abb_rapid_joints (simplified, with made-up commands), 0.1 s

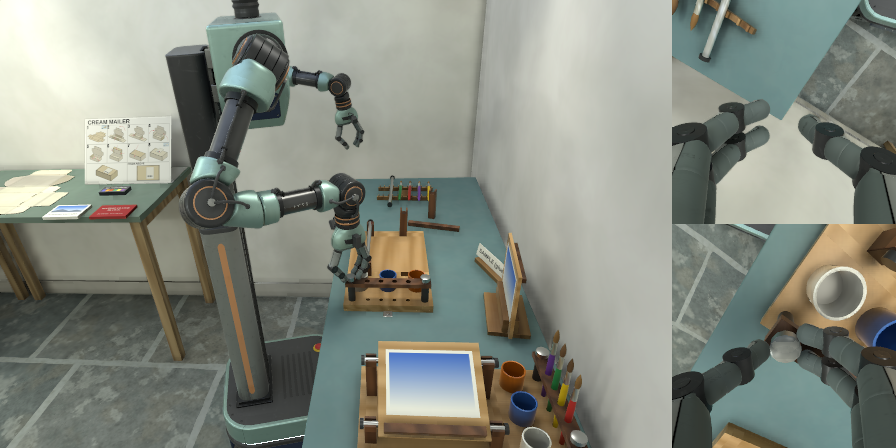R joints -38 34 129 26 -86 -3, 225 -319 101, 0 0 -100, 91 40 0, 20, tips 0 -19 143, 12 18 146, -12 18 146. L joints -22 67 119 54 -75 41, 372 422 192, 15 3 -99, -97 -21 -15, 22, tips 0 20 146, 12 -19 147, -12 -19 146. Torso joints 865. Base. Camera 83 -1252 767, 11 87 -48, 99 -16 -6
T_ROB_R: MoveAbsJ [-38.5,33.9,128.7,26.0,-85.6,-3.4], v10, fine, tool0;
T_ROB_R: g_MoveTo 20.4;
T_ROB_R: Set_thumb [0.0,-19.4,143.4];
T_ROB_R: Set_index [11.5,18.1,146.2];
T_ROB_R: Set_middle [-11.5,18.2,146.3];
T_ROB_L: MoveAbsJ [-22.3,67.2,119.5,53.9,-74.5,40.8], v10, fine, tool0;
T_ROB_L: g_MoveTo 21.9;
T_ROB_L: Set_thumb [0.0,20.0,145.5];
T_ROB_L: Set_index [11.5,-18.9,146.8];
T_ROB_L: Set_middle [-11.5,-18.9,146.4];
Set_torso [864.8];
Set_base [0.0,0.0,0.0];

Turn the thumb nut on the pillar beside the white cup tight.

T_ROB_R: MoveAbsJ [-38.5,34.5,128.7,26.3,-85.5,-33.0], v30, fine, tool0;
T_ROB_R: g_MoveTo 18.8;
T_ROB_R: Set_thumb [0.0,-17.4,143.7];
T_ROB_R: Set_index [11.5,17.5,146.9];
T_ROB_R: Set_middle [-11.5,18.2,146.2];
T_ROB_L: MoveAbsJ [-22.3,67.1,119.5,53.9,-74.6,40.8], v10, fine, tool0;
T_ROB_L: g_MoveTo 21.6;
T_ROB_L: Set_thumb [0.0,19.8,145.7];
T_ROB_L: Set_index [11.5,-18.9,146.7];
T_ROB_L: Set_middle [-11.5,-19.1,146.3];
